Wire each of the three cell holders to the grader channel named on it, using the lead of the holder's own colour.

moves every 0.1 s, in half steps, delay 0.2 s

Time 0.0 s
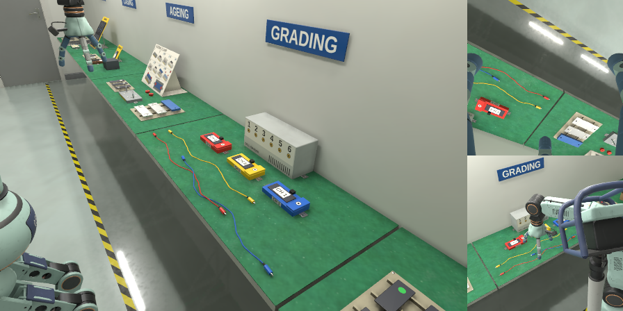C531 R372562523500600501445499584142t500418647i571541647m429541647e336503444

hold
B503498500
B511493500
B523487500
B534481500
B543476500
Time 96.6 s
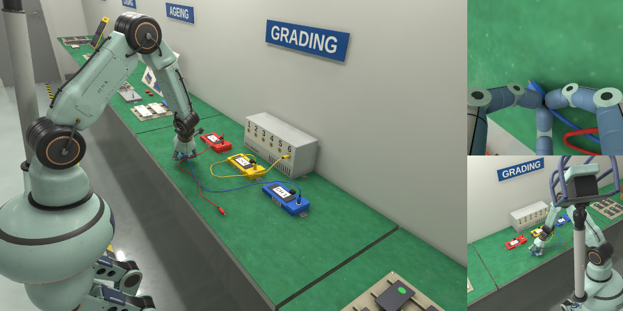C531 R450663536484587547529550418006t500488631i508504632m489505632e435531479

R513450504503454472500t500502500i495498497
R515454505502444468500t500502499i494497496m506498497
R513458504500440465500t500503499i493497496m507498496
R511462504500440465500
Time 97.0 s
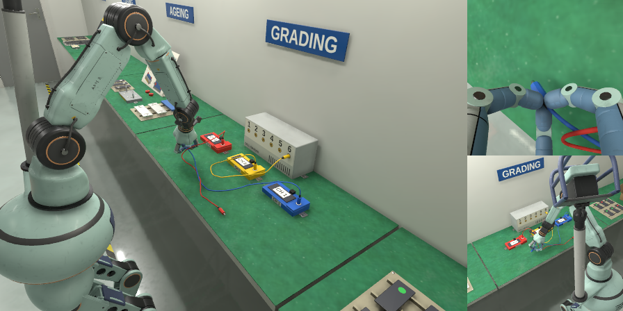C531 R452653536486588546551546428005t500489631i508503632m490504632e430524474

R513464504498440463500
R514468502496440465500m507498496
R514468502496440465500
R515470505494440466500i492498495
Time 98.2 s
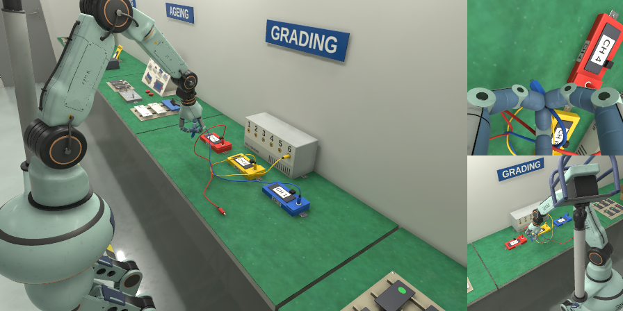C531 R464634538509596527586479547002t500491631i508503633m490504633e419516470

R527500509479440470500
R527502509479442470500
R525504507479442470500
R525502508477442471500
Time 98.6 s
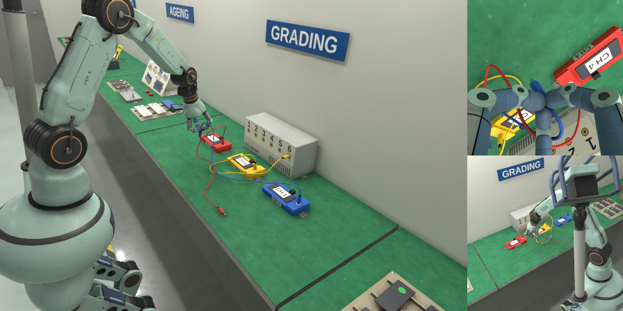C531 R470633539521596520551472581002t500491631i508503633m490504633e419518473

R527502511477442471500
R527502511475440471500
R525504508473442471500
R525504510472444473500
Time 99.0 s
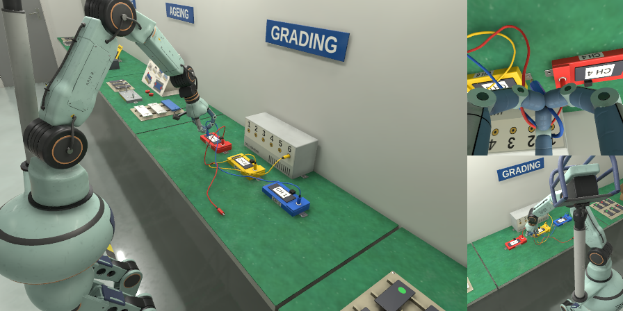C531 R476634541534593516505481598002t500491631i508503633m490504633e420520476

R527504511472442473500
R528504511472444473500
R527504511470444472500
R528504513468442472500
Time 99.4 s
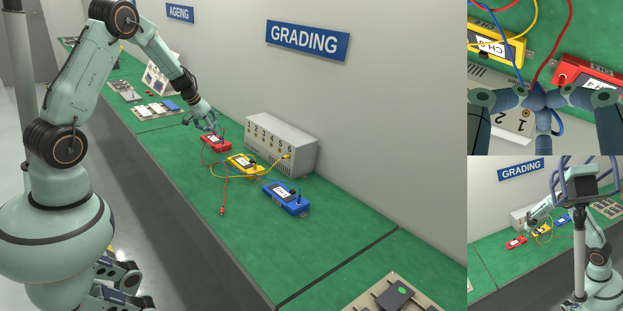C531 R482635543546588515460505592002t500491631i508503633m490504633e420522479

R528504513468444472500
R530504513468446472500
R530506513468446474500
R530506513466446474500
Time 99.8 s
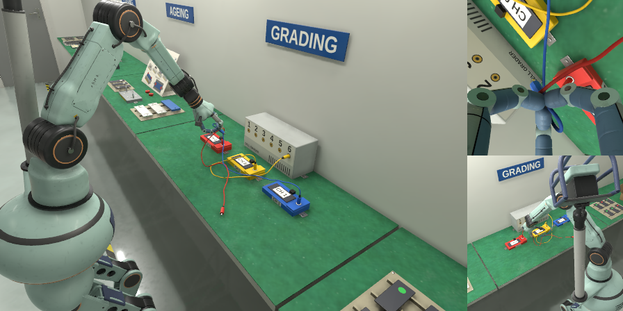C531 R489635546557581517431535563002t500491631i508503633m490504633e422525482

R534506514466446472500
R536508516466446472500
R538512517464446471500
R539514519464448471500
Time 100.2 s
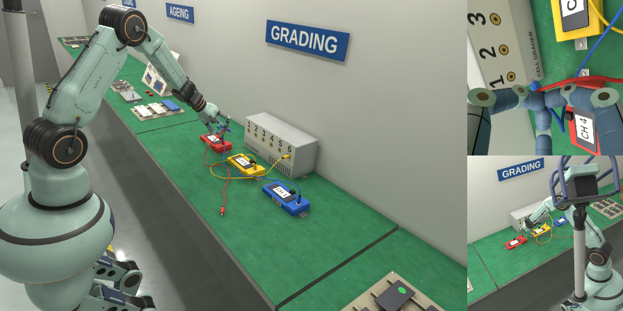C531 R496636549564573522423561521002t500491631i508503633m490504633e424528485

R539516519466452472500
R539522519468454474500
R535526518475464479500
R529530517488480488500
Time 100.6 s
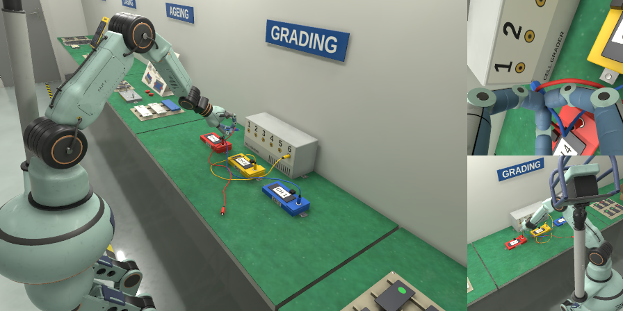C531 R504639553569566529439575475002t500491631i508503633m490504633e429533487

R520524514497492495500
R511512506498498498500
hold
hold
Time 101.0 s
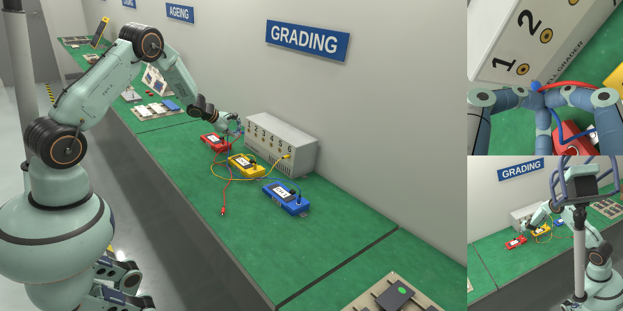C531 R511645557570563534453576455002t500491631i508503633m490504633e434540490

hold
R507500505503502496500
R514498511506502491500
R516498511
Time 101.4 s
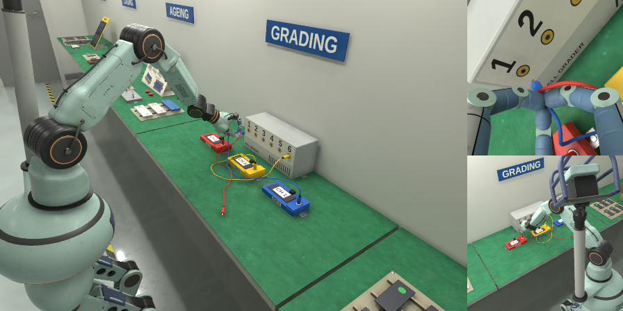C531 R511645557571562534454577455002t500492631i508503633m490504633e434540490

R515498509
R513500506
R509502506502500498500
R509502504505500493500
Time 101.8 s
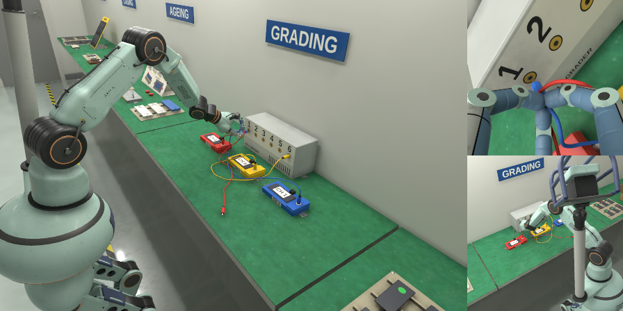C531 R514644560573559535456579457002t500492630i508503633m490504633e435543492

R508502503508498487500
R506502503509496485500
R504502503511494484500
R506502501511496484500
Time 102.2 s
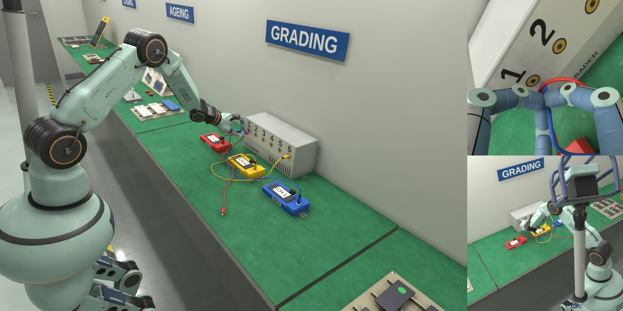C531 R515644560576553538462583460002t500492631i508502633m490503633e436544492

R506502503511496486500m509497495
R507500505
R509500506503498496500i491497494
R508500503
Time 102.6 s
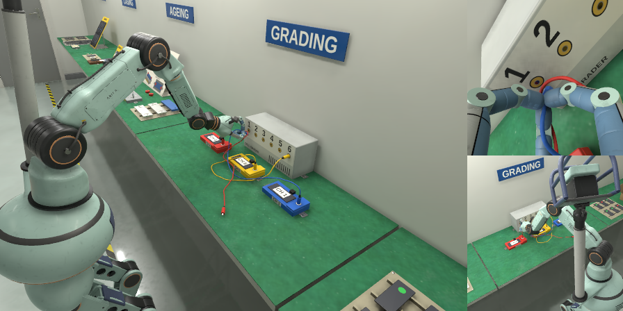C531 R516644561579542544472589465003t500490632i508503633m490504633e437547493

hold
Ri492496495m507497495
Rt500503498i494497496m506498497
hold
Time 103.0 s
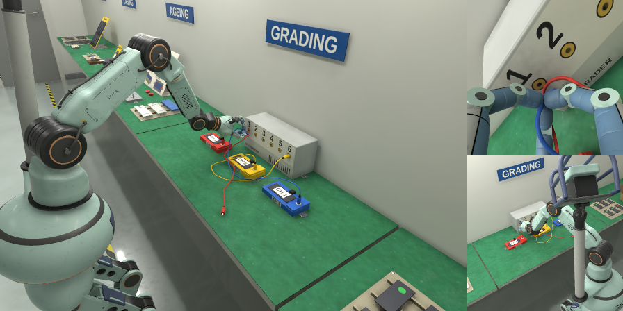C531 R517644561579541545472590466003t500489633i507503633m491504633e438548493

hold
R488492490
R471480481504504503500
R465462478514518511500t500504497i493497496m506497496
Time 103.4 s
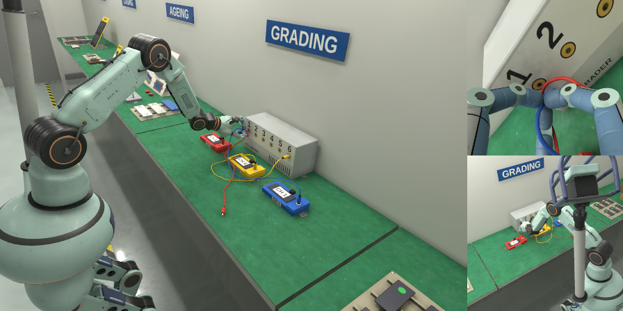C531 R516644561579541545472590466003t500489633i507503633m491504633e438548494

R465452480527532519500i493497495
R466450484538542527500t500505497i493496495m506497495
R470456487541546530500
R468466488541548530500i493496495
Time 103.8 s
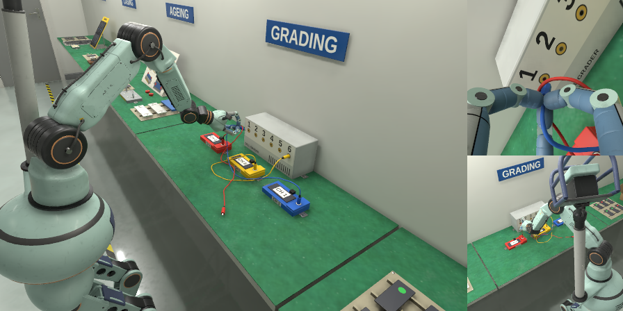C531 R509636556582544538459590484002t500489632i506503633m492504632e432539491

R463476489541548530500
R461484489543550532500
R463490491541548532500
R465494492539548531500
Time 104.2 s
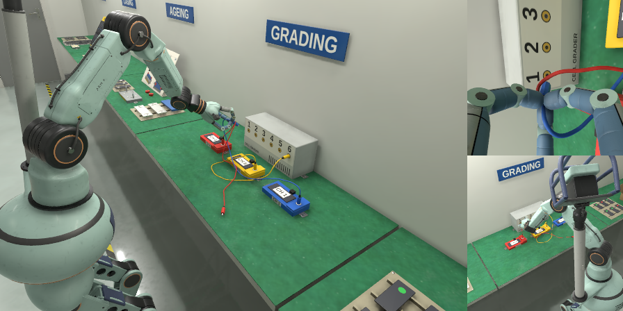C531 R502629553582553524442576530001t500490632i506503633m492504632e425532489

R465496490539548531500
R467498490539548529500
R469496492539550529500
R471496493538550529500
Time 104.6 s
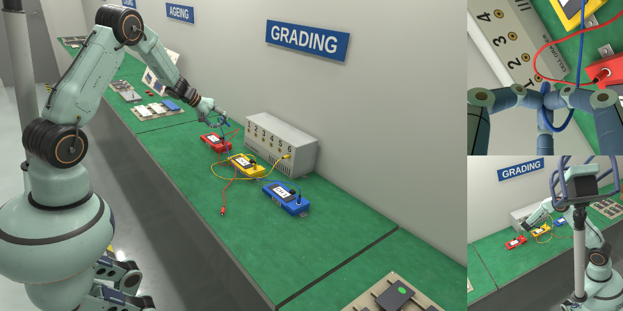C531 R494629551574565514446547570001t500490632i506503633m492504632e420528487

R471498491538550529500
R471498491537552531500
R473498491535552531500
R475498492535552531500
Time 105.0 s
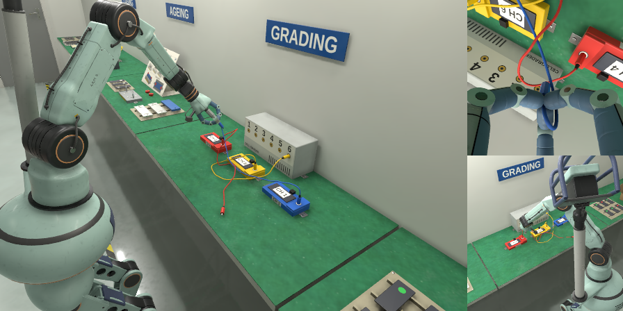C531 R487629549563577509471512595001t500490632i506503633m492504632e418525484

R473500491535554531500
R473500489531554530500
R473498489531554530500
R473498491531554530500
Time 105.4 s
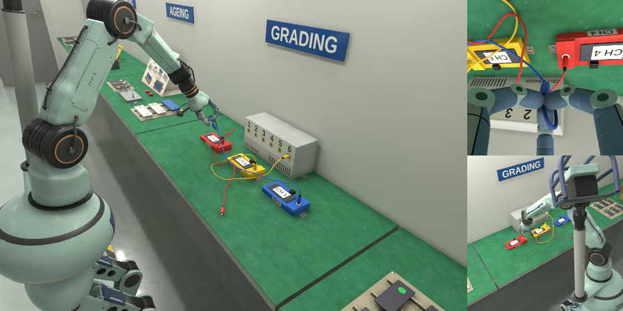C531 R480629547547588509512484598001t500490632i506503633m492504632e418522481

R473500491529554532500
R475500490527556531500
R473502489525556531500
R473502491525556531500
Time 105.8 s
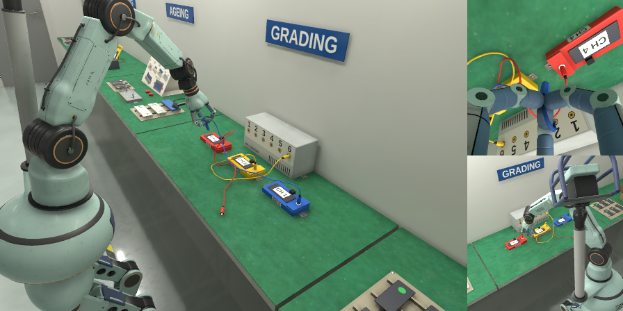C531 R474628545530594514555471578001t500490632i506503633m492504632e418519477

R473502491523556532500
R473504489520556534500
R472506489520558534500
R471506491518558534500
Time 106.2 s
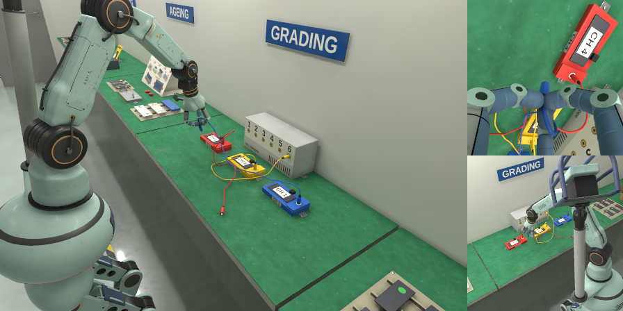C531 R468629543515597521588477542001t500490632i506503633m492504632e418518473

R472508489516558533500
R472512489514558533500
R472514489514560535500
R471514491512558537500
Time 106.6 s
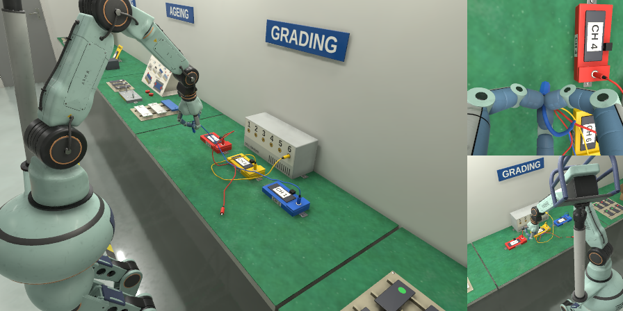C531 R461631541502595531600499497001t500490632i506503633m492504632e419516470

R471516491510558536500
R472522489508558536500
R470524489506558536500
R467530490504560537500
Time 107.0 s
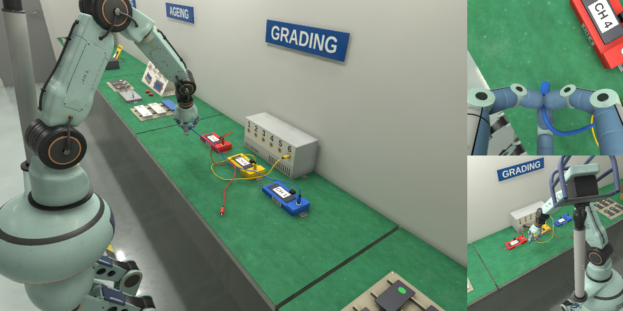C531 R455634539493591540586526456001t500490632i506503633m492504632e420516468

R469534490502558537500
R477538492498554534500
R481542493497548530500
R489542496498530520500
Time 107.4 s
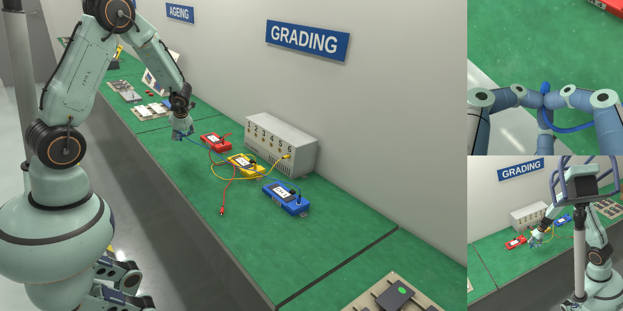C531 R448641537487587547549547427001t500490632i506503633m493505632e421517468

R496540499498514512500
R500524500
hold
R498500500
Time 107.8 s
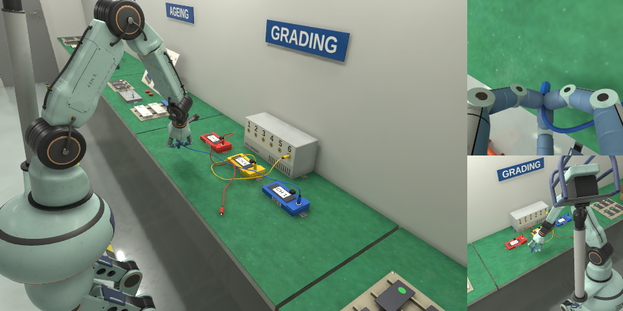C531 R446650537484586548527550418001t500490632i506503633m493505632e426521473

hold
R500502500
R502506500500490500500m505497496
R502512500500480500500t500504498i494497496
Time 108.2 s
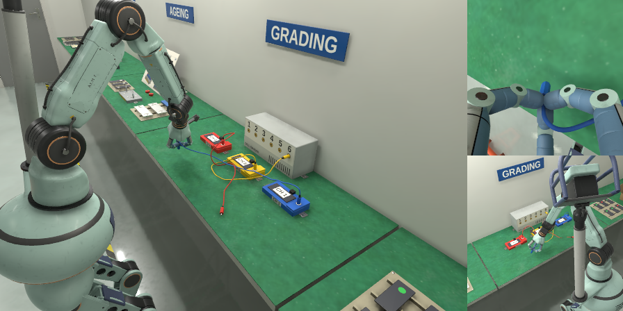C531 R446650537485586548527550418001t500490632i506503633m493505632e426522473

R502518500500472500500m505497497
R502522498500468500500t500503498
R504522499500466500500
R504522499500466500500
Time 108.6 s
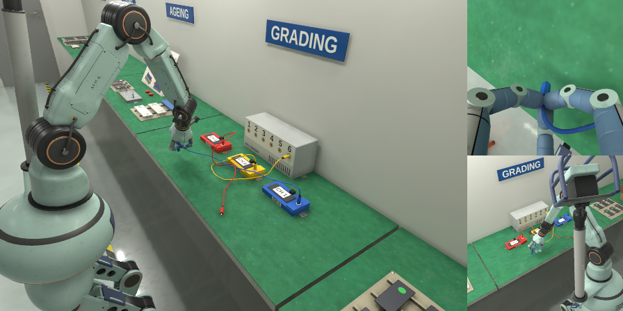C531 R446653537477586545540550423001t500490632i506503633m493505632e429524475

R504520499500466500500
R504522499500466500500
R507522497500466500500
R509520495500468500500
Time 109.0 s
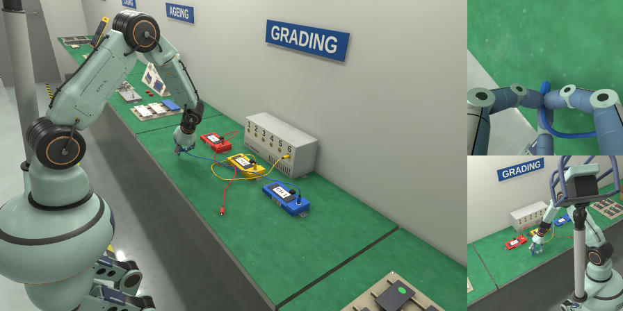C531 R447657536467587537558550436001t500490632i506503633m493505633e434530478

R512524490500480500500
R515532486
R514532488
R514528490
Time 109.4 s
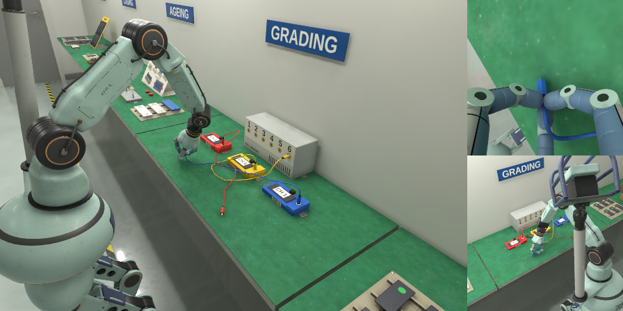C531 R449662534460587530570550448002t500488632i506504633m493505632e439536481

R509524494
R507518495
hold
hold
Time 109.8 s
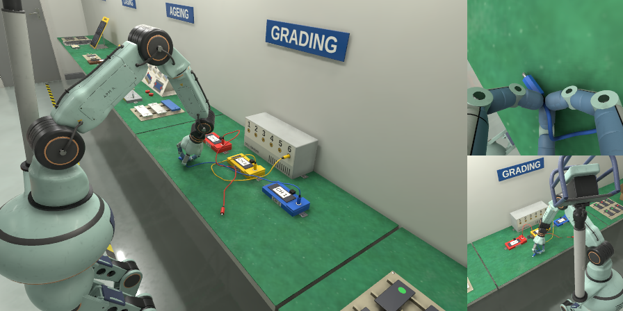C531 R452667532460586530569550448003t500489630i506506634m492507634e442540481

R500504502
hold
Ri495495495
Rt500498502i500498496m501498497
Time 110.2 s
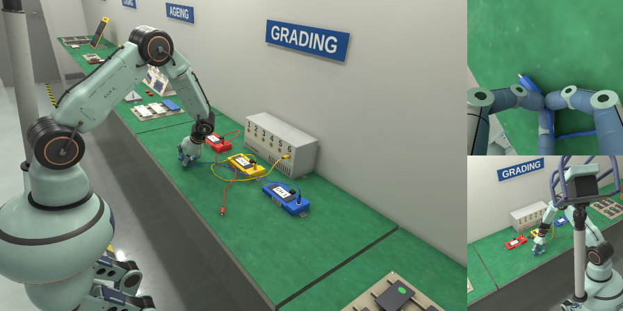C531 R452667532460587530569550448002t500490629i506505634m492506634e443540481

Rt500491503i508503498m493502498
Rt500487504i514506499m488505499
Rt500487503i514507500m488506499
Rt500490502i509505500m490507500
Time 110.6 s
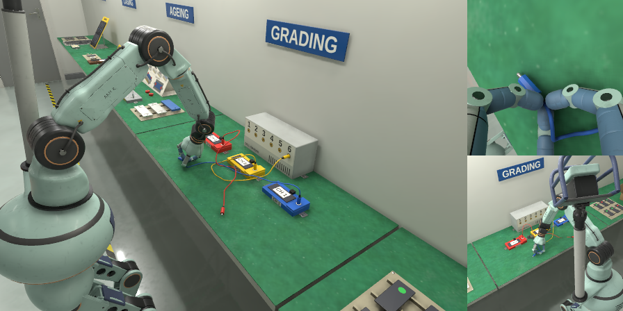C531 R452667532460587530569550448009t500486630i509506632m489506632e443540481

Rt500493502i506503501m493505500
Rt500495501i504503501m495504501
R500502500t500497501
R500504500t500499501i503503502
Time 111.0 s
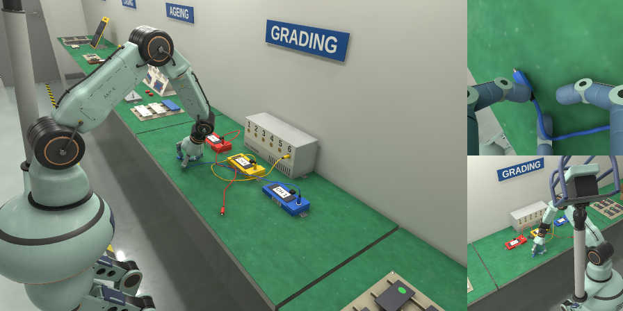C531 R452667532460587530569550448032t500474633i519511632m479512631e443540481

R500508500t500501500m498503502
hold
Rt500502500m498503503
Rm499504503
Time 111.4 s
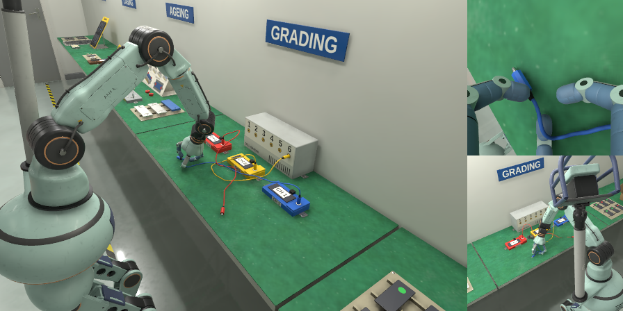C531 R452667532460587530569550448033t500474633i520510631m478511631e443541481

Rt500502500i503504503m499504504
Rt500502500
Ri502505504
R497502504500504500500
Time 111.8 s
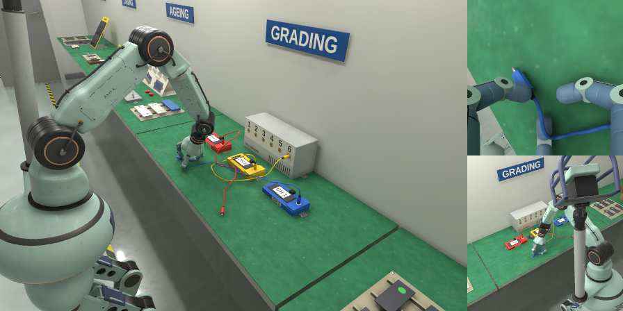C531 R452667531461587530570550448032t500475633i521510631m479511631e443541481

R497490504498508498500m499505504
R490482508496512497500t500501499i502505502
R479480515497516495500i501502500m500500501
R475488516497516495500t500500499i499498498m501497498
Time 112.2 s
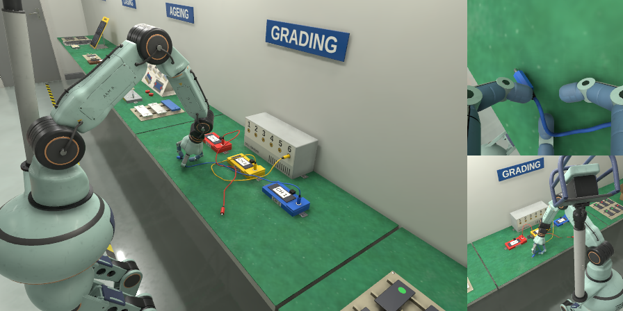C531 R452666532463588530568548445034t500477633i522514635m478515635e442539481

R479502513496510497500i498497498m502496497
R488512508496506497500
R493514505t500500501i499498499
R498510502
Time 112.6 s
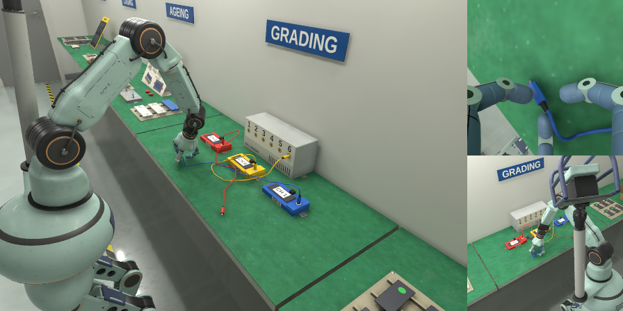C531 R448665535468589531564545438032t500477632i521513633m479512633e437535482

hold
hold
hold
R500488500500508500500
R498476500500516500500
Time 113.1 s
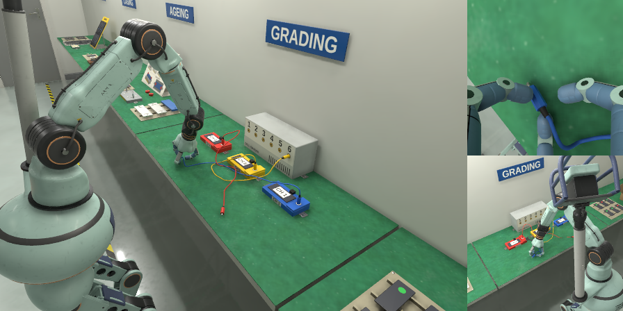C531 R447666535469590531564544437031t500477633i521512633m480512633e437536483

R496468499500518500500
R492468497500520500500
R492490497500522500500
R491516496500522500500
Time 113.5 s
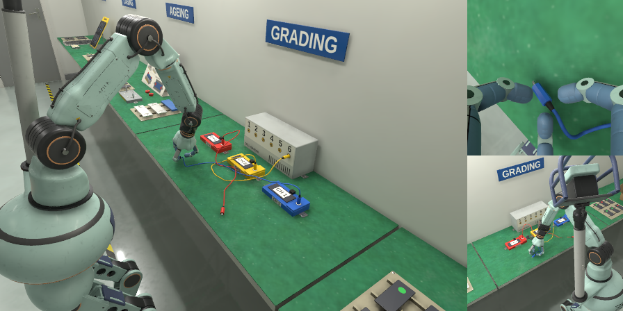C531 R447662535472590534558544431031t500477633i521512633m480512633e435532481

R492528497500514500500
R496528499500508500500
R500522500
R500516500
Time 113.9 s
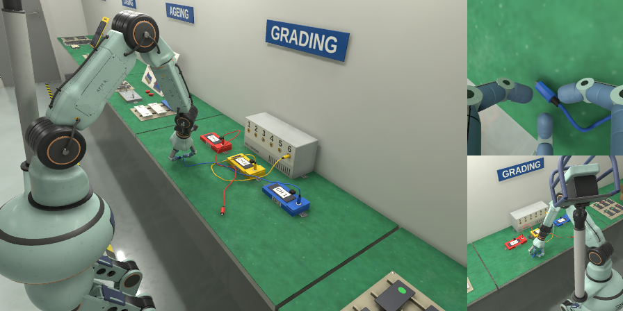C531 R445663535477590538547544424031t500477633i521512633m480512633e433531480

hold
hold
hold
R500500500498494500500t500505500i496498500m504498500
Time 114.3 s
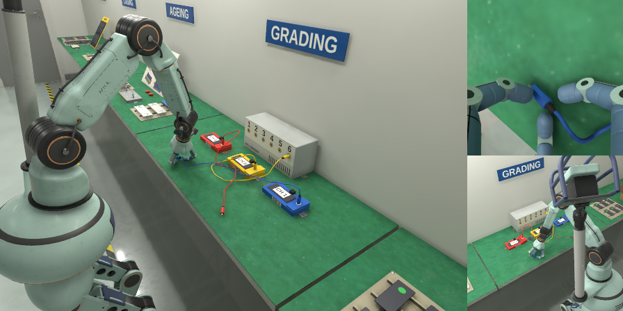C531 R445667535477590538546544423031t500477633i521512633m480512633e435533482

R500500500498486498500
Ri496498500m504498500
R500502500t500498500i496498500m504497500
R500502500t500498500i496498500m504497500
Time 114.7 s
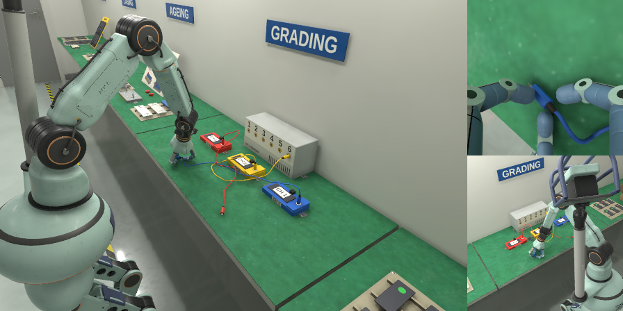C531 R445667535476590536550543425025t500480633i518510633m482510633e435533482

Ri496498500m504497500
Ri496497500m504498500
Ri496497500m505498500
Ri496497500m505498500
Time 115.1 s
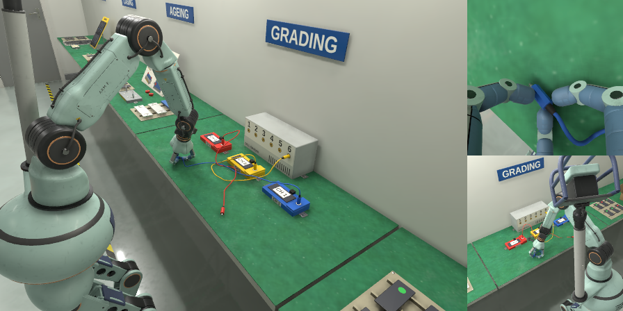C531 R445667535476590536551543426019t500479633i514508633m486507633e435534482

Rt500502499i499500499m501500499
Rt500504498i497499497m503499497
Rt500505498i495498496m504498496
hold
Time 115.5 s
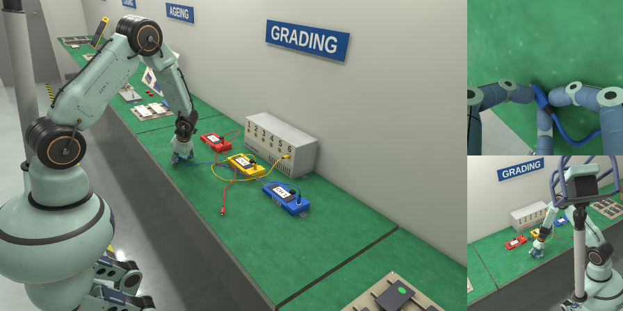C531 R445667535476590536551543426015t500479633i512506633m489506633e435534482

R500500500i495497497m504497497
R500494500
R500486500
R500480498
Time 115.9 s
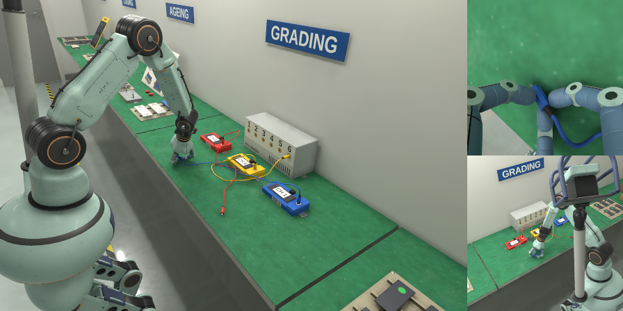C531 R445667535476590536551543426014t500480632i511506632m489506632e435533482

R502478498i496499498m504499498
R500486498
R500494500
hold
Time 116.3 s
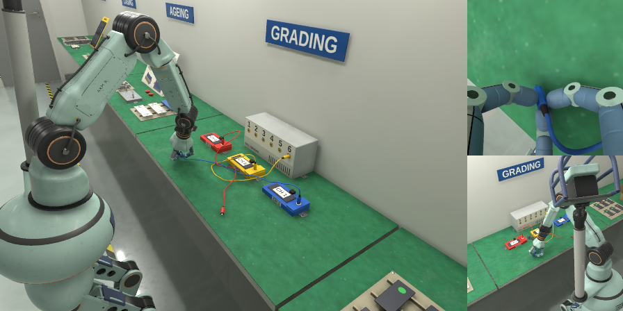C531 R445663534476590536551543426010t500483632i510505632m490504631e433531480

Rm504500498
R500498500t500502499i495499497m505499497
R500492500t500504498i492497495m508497495
R500486498t500505497i491496494m509497494
